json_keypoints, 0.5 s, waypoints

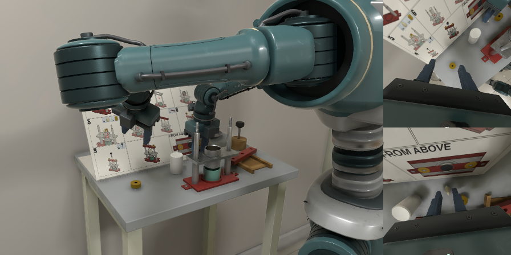R 464 -90 34, 12 -3 -99, -21 -98 1, 26. L 488 164 165, 41 -37 -83, -91 -27 -32, 56. Base. Camera -137 752 473, 57 -76 -32, -79 -61 3
{"right": {"points": [450.0, -85.9, 153.4, 469.1, -67.4, 34.2, 459.5, -112.3, 34.5]}, "left": {"points": [439.8, 209.3, 264.6, 453.8, 153.8, 152.4, 523.1, 174.8, 176.7]}, "base": [0.0, 0.0, 0.000]}

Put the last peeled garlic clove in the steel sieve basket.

{"right": {"points": [450.9, -86.3, 131.7, 470.3, -67.6, 12.5, 460.4, -112.6, 12.8]}, "left": {"points": [440.2, 209.1, 264.8, 454.2, 153.7, 152.6, 523.5, 174.7, 176.8]}}
